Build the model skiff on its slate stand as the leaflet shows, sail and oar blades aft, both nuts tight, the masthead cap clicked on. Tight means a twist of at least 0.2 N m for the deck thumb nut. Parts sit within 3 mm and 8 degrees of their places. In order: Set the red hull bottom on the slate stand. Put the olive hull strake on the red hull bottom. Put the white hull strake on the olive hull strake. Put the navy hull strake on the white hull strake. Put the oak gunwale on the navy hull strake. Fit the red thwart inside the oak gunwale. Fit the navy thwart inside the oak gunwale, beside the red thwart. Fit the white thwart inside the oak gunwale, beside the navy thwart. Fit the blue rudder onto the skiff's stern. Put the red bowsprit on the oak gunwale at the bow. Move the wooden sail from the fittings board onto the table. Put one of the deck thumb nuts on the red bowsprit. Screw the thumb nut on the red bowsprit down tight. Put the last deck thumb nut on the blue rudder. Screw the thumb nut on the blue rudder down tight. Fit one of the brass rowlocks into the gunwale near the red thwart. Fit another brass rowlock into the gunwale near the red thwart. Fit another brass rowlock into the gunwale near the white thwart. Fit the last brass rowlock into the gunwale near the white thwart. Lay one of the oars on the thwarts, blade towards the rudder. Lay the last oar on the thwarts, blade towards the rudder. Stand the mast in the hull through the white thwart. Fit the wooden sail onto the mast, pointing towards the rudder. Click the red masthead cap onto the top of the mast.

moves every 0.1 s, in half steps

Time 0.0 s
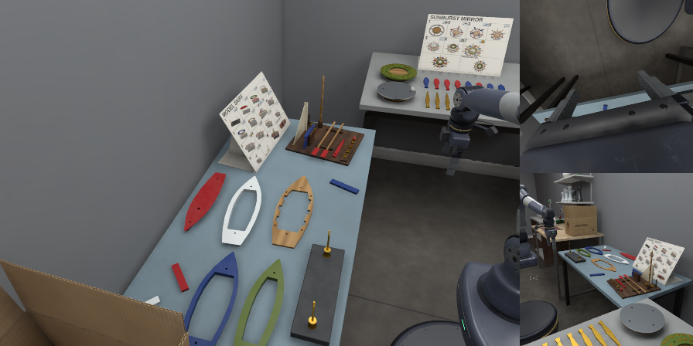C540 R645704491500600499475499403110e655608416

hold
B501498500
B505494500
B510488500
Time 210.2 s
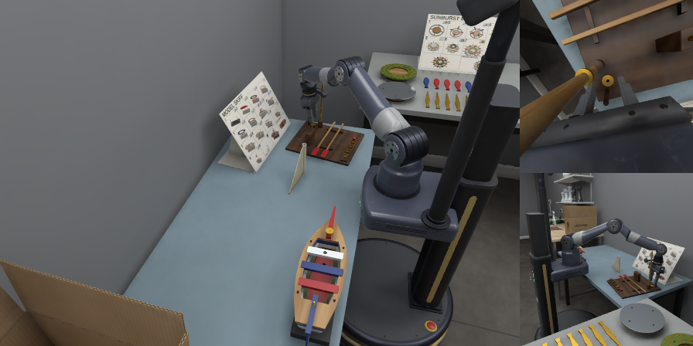C540 R555757649516598491454500411043e578663584

hold
hold
R500516497
R500534497500498500500
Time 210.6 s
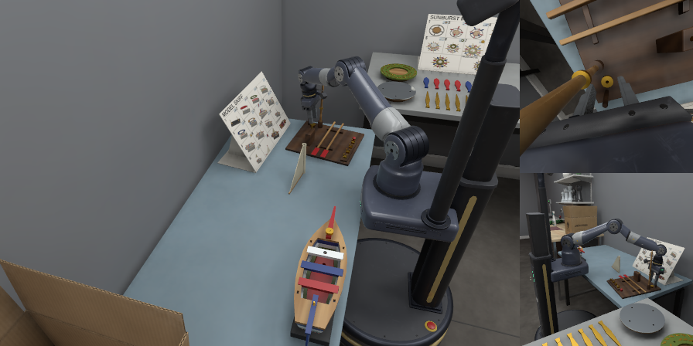C540 R555759648516598491454500411043e578664584

R500542497
R501536498
R501520498
hold
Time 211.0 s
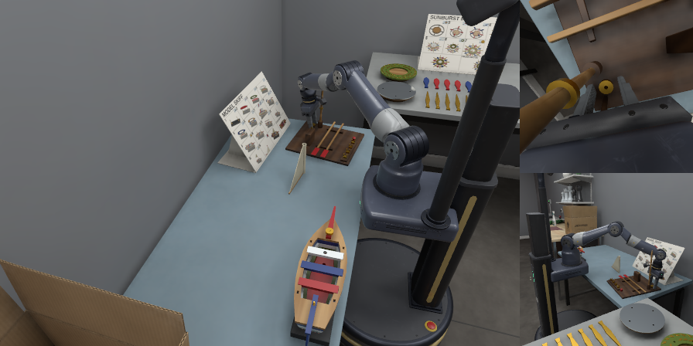C540 R555766648516598491455500411043e578668585

hold
R501498498
R501498498500500500460
R501498498500500500460
R501498498500500500462
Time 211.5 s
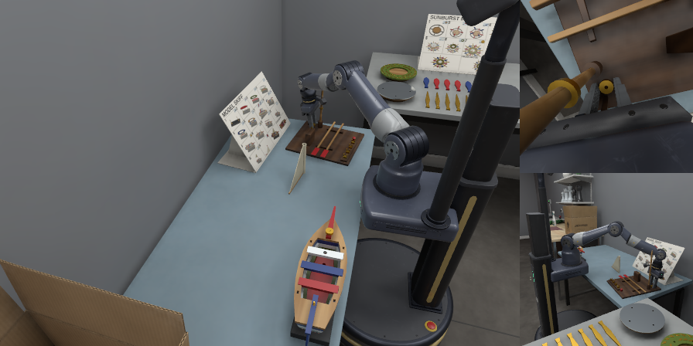C540 R555765648516598491455500411025e578668585

hold
hold
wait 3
R500478497
R498454496
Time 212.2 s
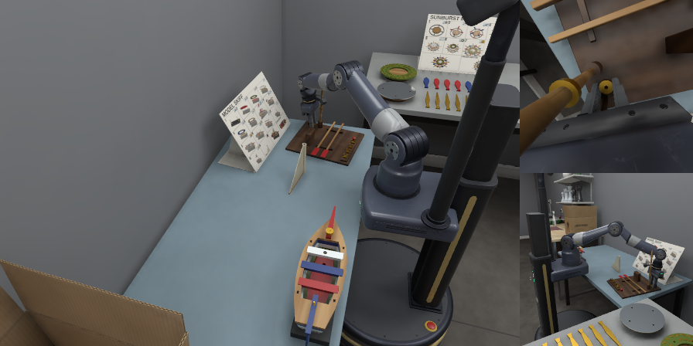C540 R555764648516598491455500411024e578667585

R498424490502496501500
R497404479500490503500
R491396461497482503500
R487402444497476503500
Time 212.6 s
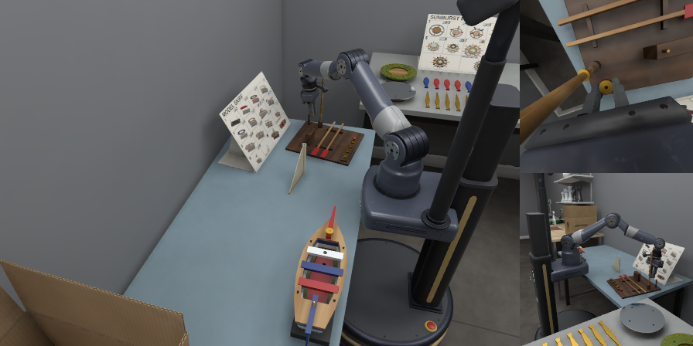C540 R554745644515599493462499408024e579652578

R483412425499466504500
R479426408499458504500
R475446397499454504500
R473460390499450504500
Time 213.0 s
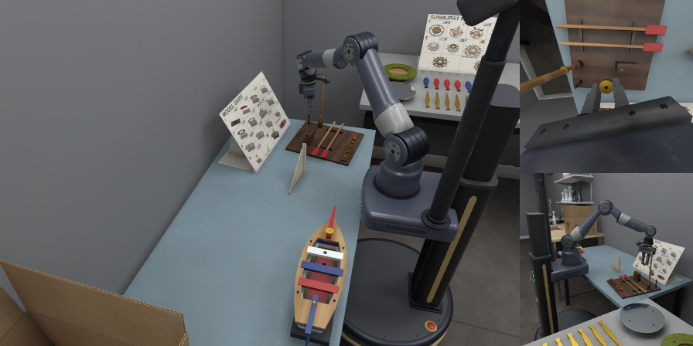C540 R549729625513599497491498400024e580632562

R473474384499446504500
R472482379500444506500
R471490380500444506500
R471494380499444504500
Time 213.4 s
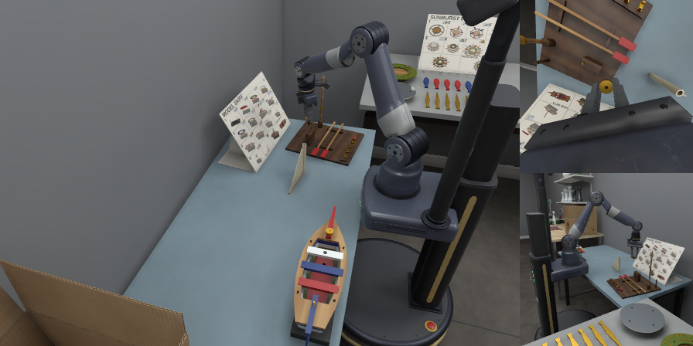C540 R543725599510600502532499405024e582619544

R473496381500444503500
R474494377502442501500
R474494377502444501500
R474496377500444500500
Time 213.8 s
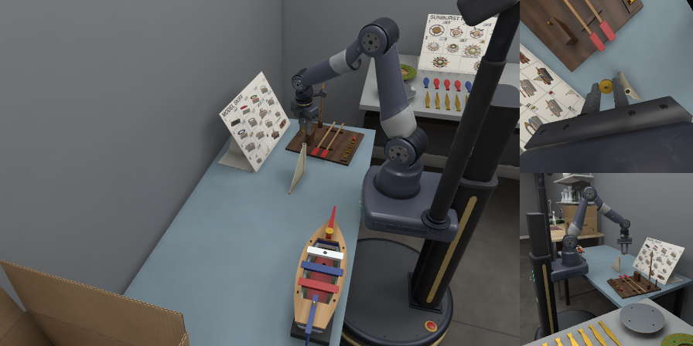C540 R537724573507600507569501427024e585612529

R477496377500442500500
R478494378500442500500
R478494378500444500500
R479496377498444499500
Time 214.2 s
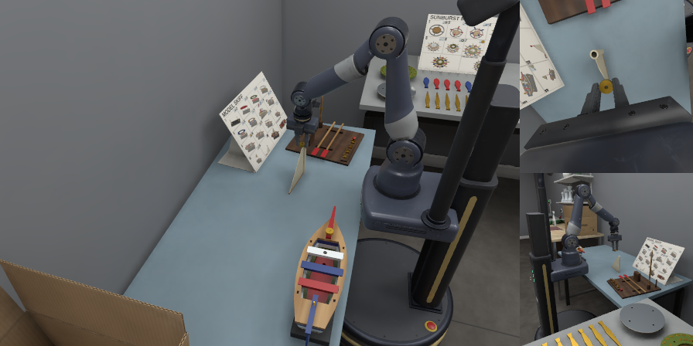C540 R532723546503599510593501463024e589608517

R481496375498442499500
R482494377498442499500
R485496376498444499500
R486496375498444499500
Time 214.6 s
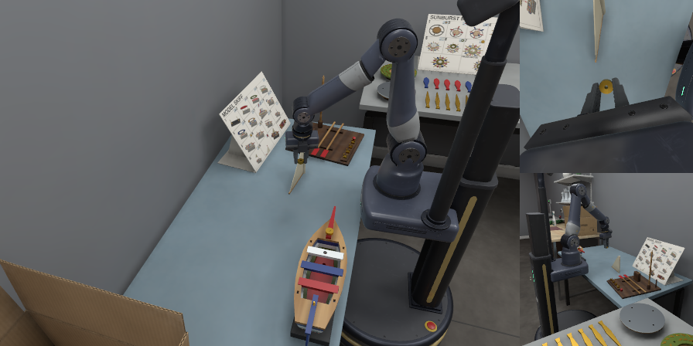C540 R529723519500599511600499506024e591607508

R486494375498444499500
R488494376497444497500
R489496375497442497500
R492496372497442497500
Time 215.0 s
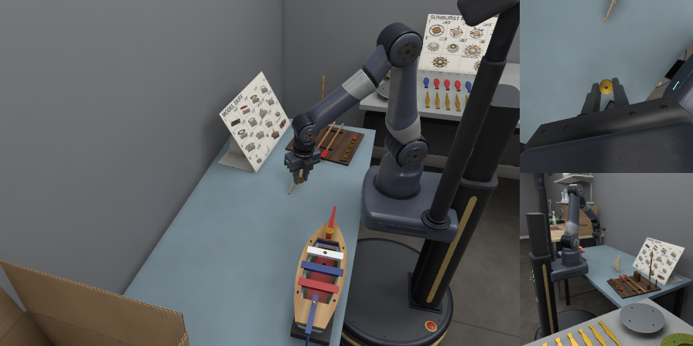C540 R526722492497599510588498548024e590607500

R493494373497444500500
R496496373497444500500
R498496374496444499500
R498496374496444499500
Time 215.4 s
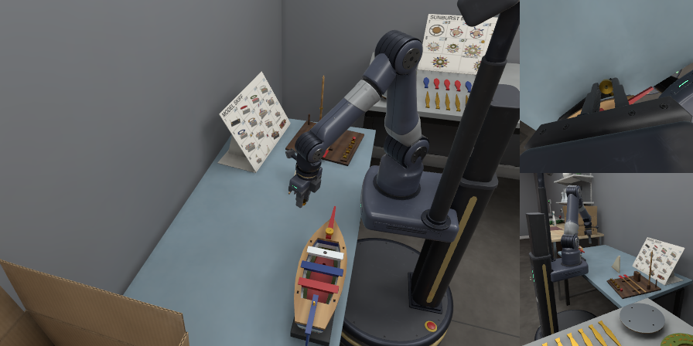C540 R526721464494600507560498580024e588609492

R499494372496442502500
R502494372496444502500
R503494371496444502500
R502496372495444503500
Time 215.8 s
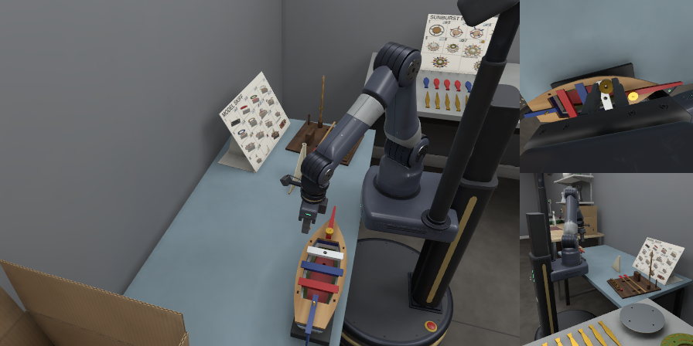C540 R526720436491600502520500598024e585613481

R500496371496442505500
R500494371498442506500
R500494374498444506500
R502498375498446506500
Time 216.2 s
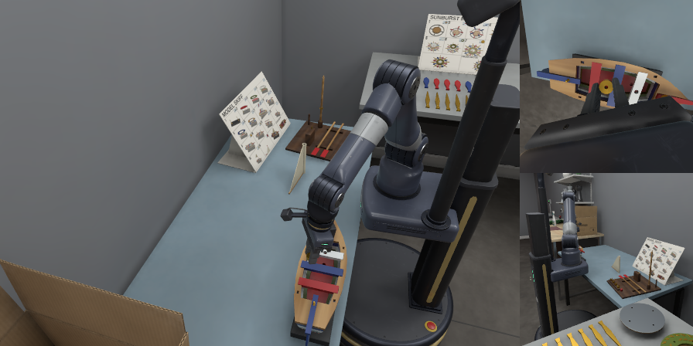C540 R527719408488599496477501597024e582619468

R503510386499450507500
R501522398499456507500
R499534433499470504500
R499540465497484503500
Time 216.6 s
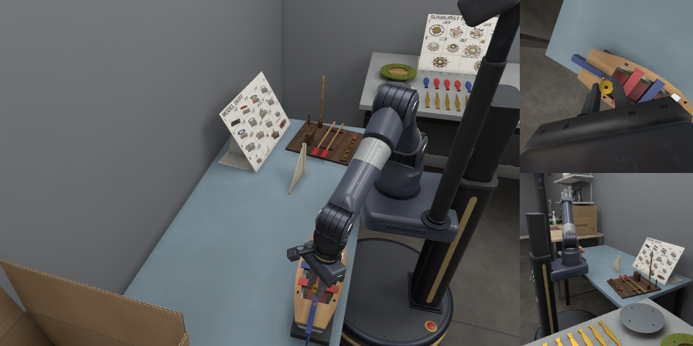C540 R528724387486599492447499585024e579628455

R499530486
R500518497
R499506502500500500500
hold
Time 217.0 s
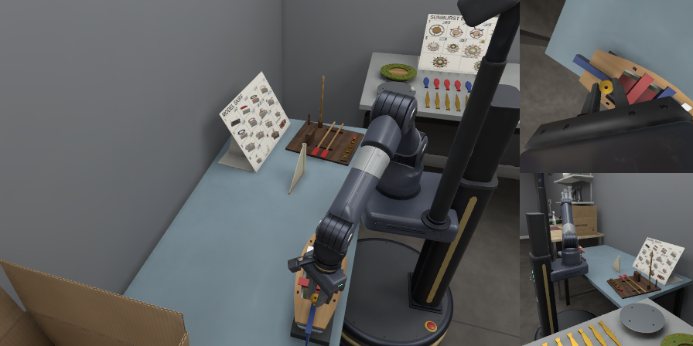C540 R527729385486599491445500583024e578631453

hold
hold
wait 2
R500500506
hold
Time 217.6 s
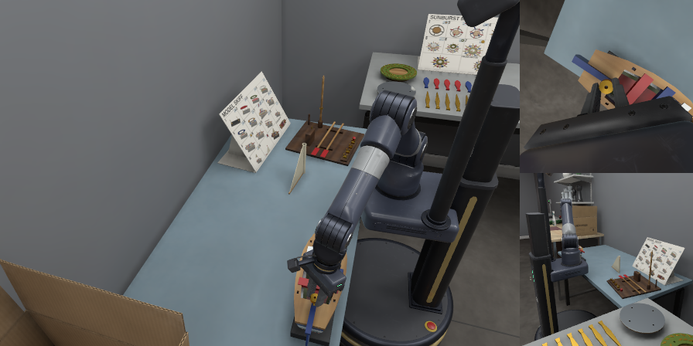C540 R527729386486599491445500584024e578631453

hold
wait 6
R500502503
R500508503
R500510503
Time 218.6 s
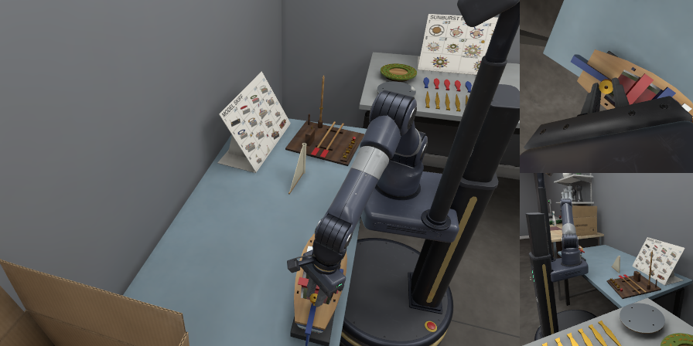C540 R527730386486599491445500584024e578631453

R502508501
R502510501
R502512501
R500508503
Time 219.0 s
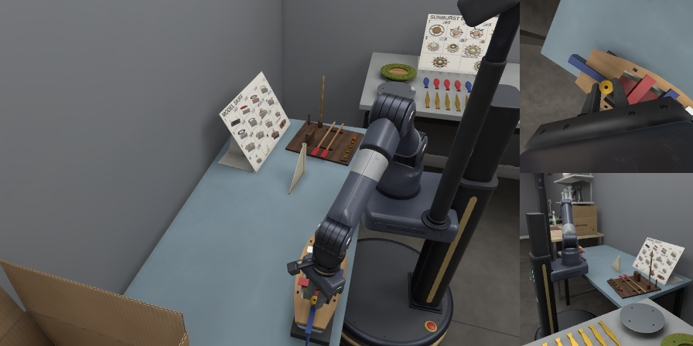C540 R527733386486599491445500584024e577632452

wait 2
R502498501
hold
R502502501
R502504501499506502500
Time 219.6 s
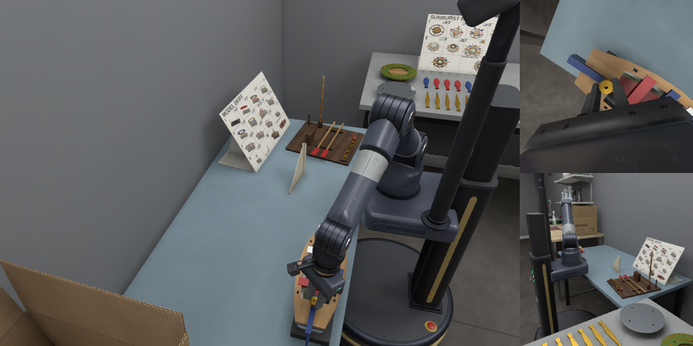C540 R527734386486599491445500584024e577632452

R502504501499542502500
R502502501500580500500
R500502503500596500500
R502502501500598500500
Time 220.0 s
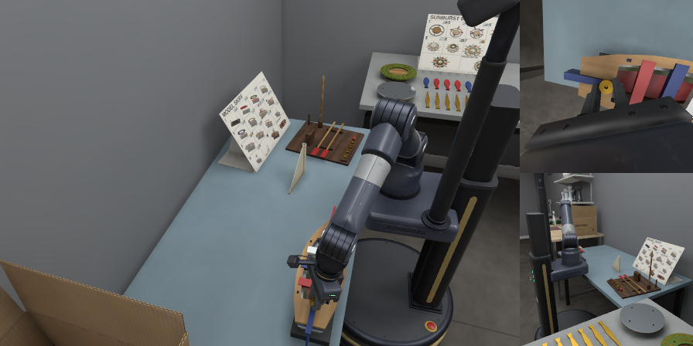C540 R527734386482598499490499600024e578634449

R502502501500602500500
R502502501500602500500
R502502501500600500500
R502502501500600500500
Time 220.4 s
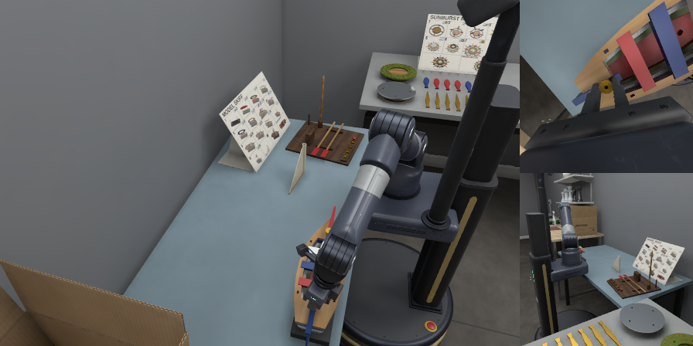C540 R527734386486598512562499579024e576640445

R502502501497600500500
R502502501497602500500
R500502500500602500500
R500502500500600500500
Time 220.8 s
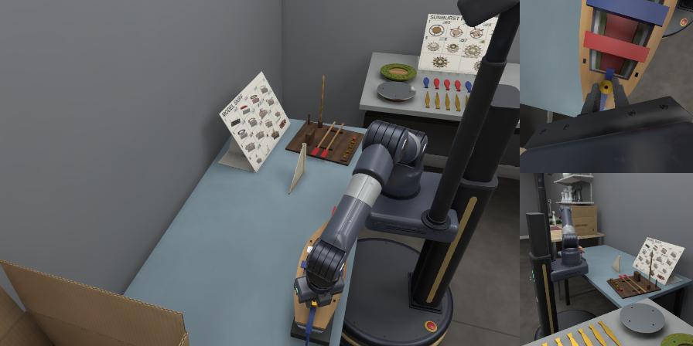C540 R527734386498598519599499515024e572646442

R500502500499600502500
R500502500499600502500
R500502500499602502500
R500502500499602502500
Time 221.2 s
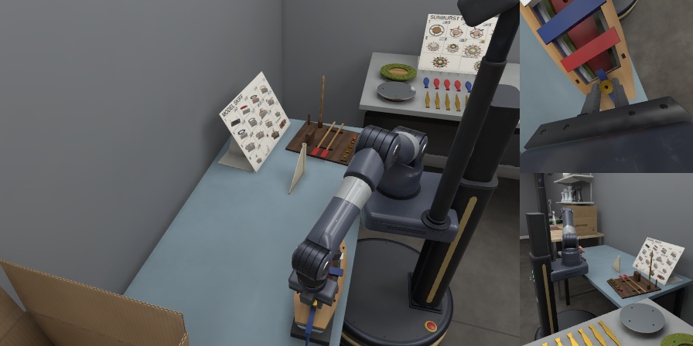C540 R528734386511598516582500443024e568649442

R500502500499602502500
R500502500499602502500
R500502500499602502500
R500502500500600500500
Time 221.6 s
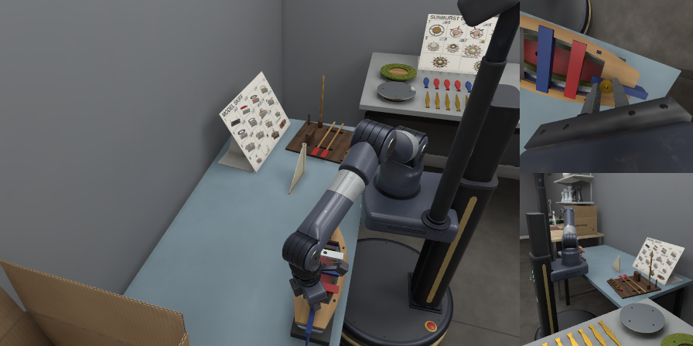C540 R528734386518598504521500402024e566646446

R500502500500600500500
R499502502500600500500
R499502502500602500500
R499502502502602501500
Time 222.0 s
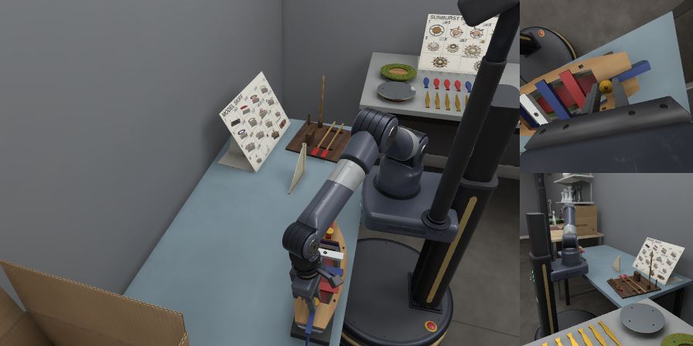C540 R528734386516598491448500414024e568640451

R499502502502602501500
R499502502500600500500
R499502502500600500500
R500502503500602500500
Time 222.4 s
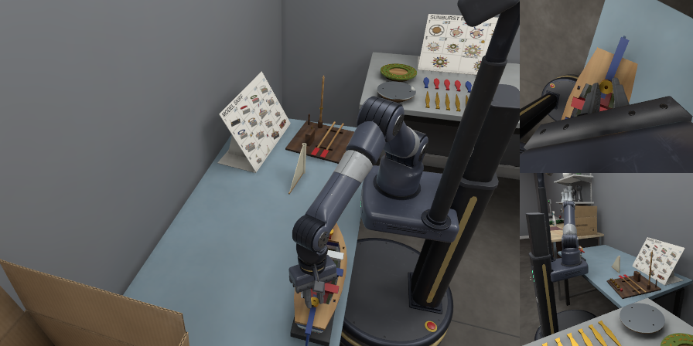C540 R527734386505598483404500474024e571634454

R500502503500600500500
R500502503500594500500
R500502503500558500500
R500502503500520500500
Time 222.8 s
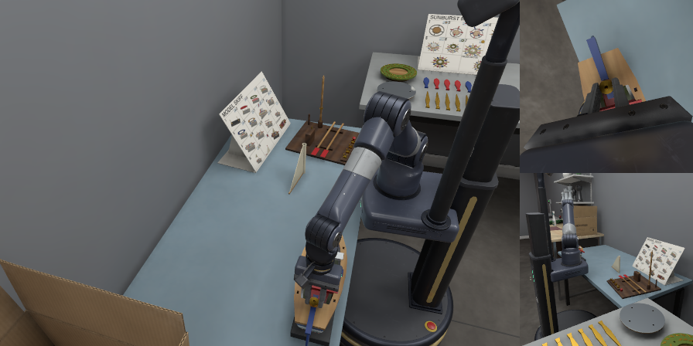C540 R527734386494598483406500535024e575632454

hold
hold
R500502503500500500510
hold
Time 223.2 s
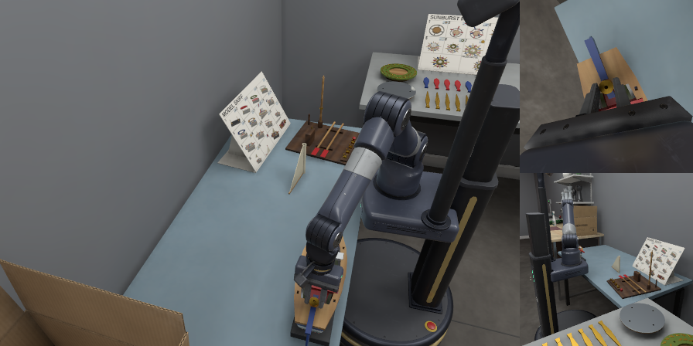C540 R527734386493598483407500537032e575632454

hold
hold
R502498501502492501500
R502498501503464505500
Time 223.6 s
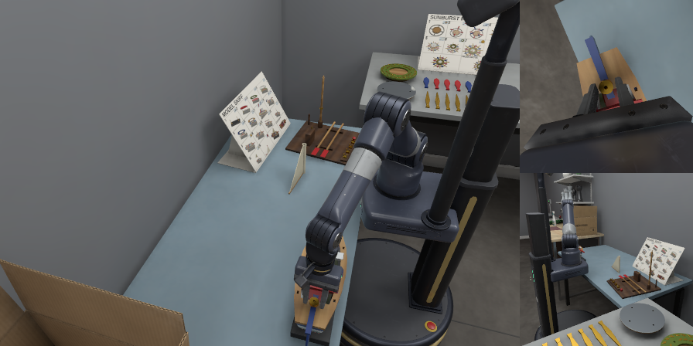C540 R527734386493598484405499532034e575632454

R502498501506432511500
R500498503510406513500
R500500503511392515500
R500500503510388516500
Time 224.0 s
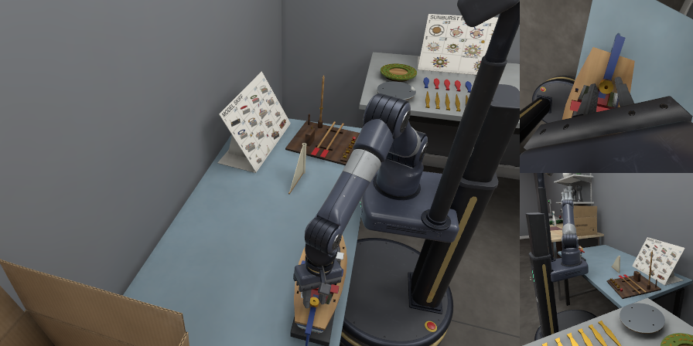C540 R527735386495599486408490461034e574633453

R502498501508388515500
R502498501510386513500
R499498502510384513500
R502498501510386513500
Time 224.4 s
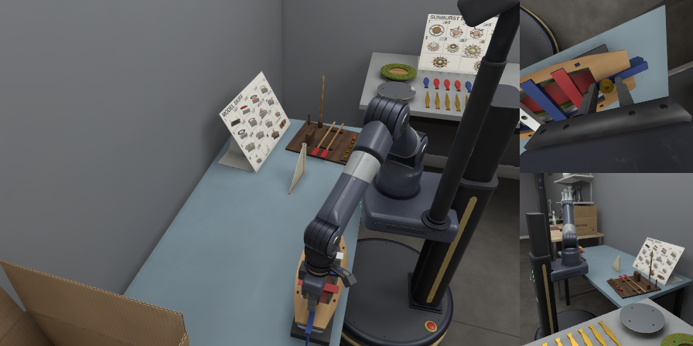C540 R527734386496599488472488405034e574634452

R502498501509386511500
R502498501509386511500
R499498502508386509500
R502498501508386509500
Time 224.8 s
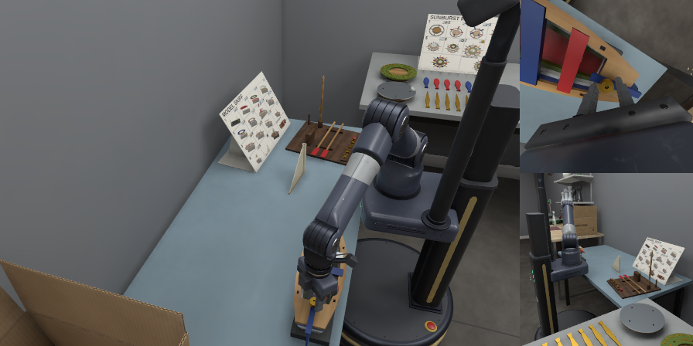C540 R527734386497600491555495417034e574635451

R502500501508384509500
R502500501506386508500
R502498501508384507500
R502498501508386507500
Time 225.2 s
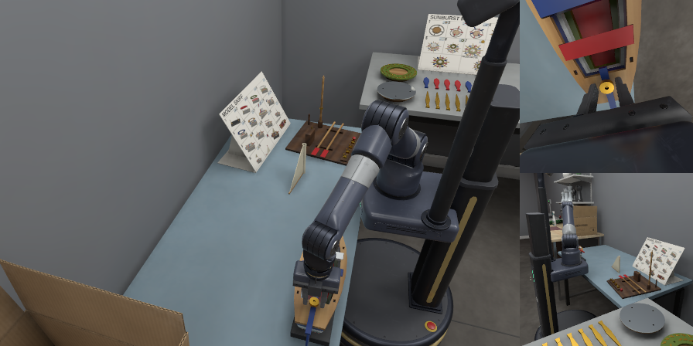C540 R527734386498600494599501488034e573636450

R500498500506384505500
R500498503506384505500
R500498503505384504500
R502498501506386502500
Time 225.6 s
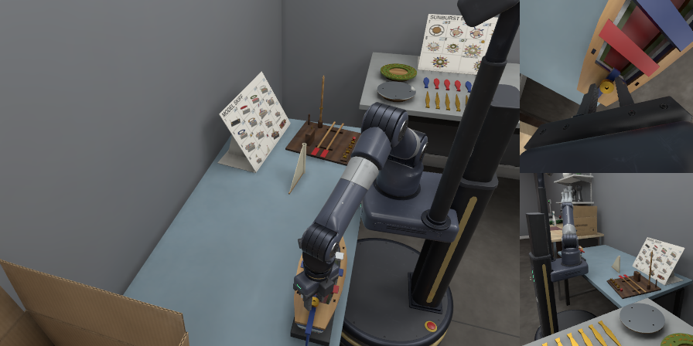C540 R527734386499600497574503568034e573637450

R502498501506384502500
R502498501504382501500
R502498501504386501500
R502500501503398500500
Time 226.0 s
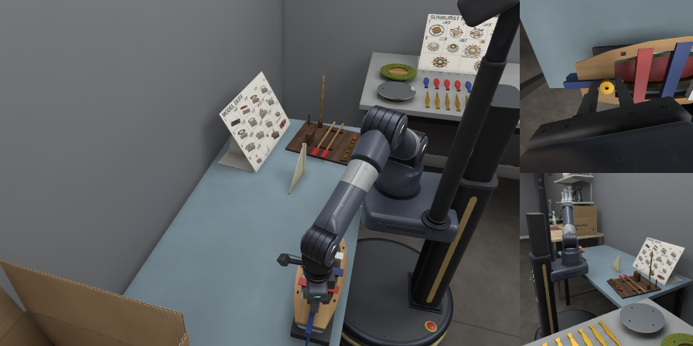C540 R527734386500600500497500600034e572638448

R503498503501416498500
R500498503500450500500
hold
R502498501500498500500
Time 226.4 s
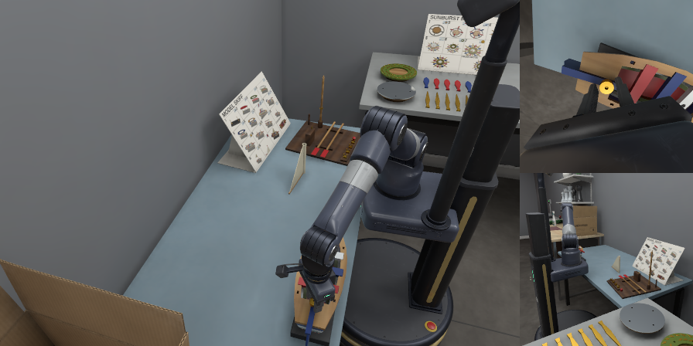C540 R527734386500600500467500594034e572639448

hold
R502500501500500500466
hold
hold
R502498501
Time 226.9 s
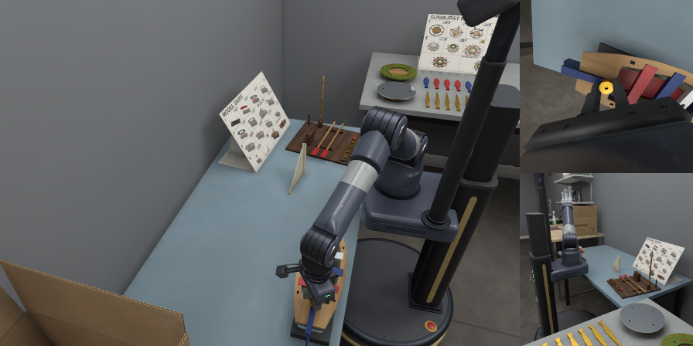C540 R527734386500600501467500594024e572639448

R502498501500508500500
R502498501500546500500
R502498501500588500500
R502498501500606500500
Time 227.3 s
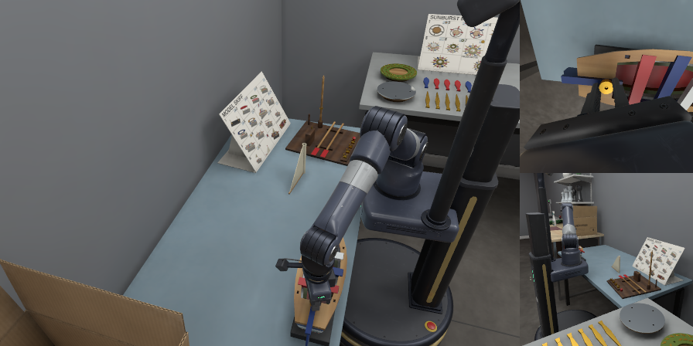C540 R527734386500600501500499600024e572639448

R502498501500612500500
R502498501500610500500
R502498501500612500500
R502498501500612500500
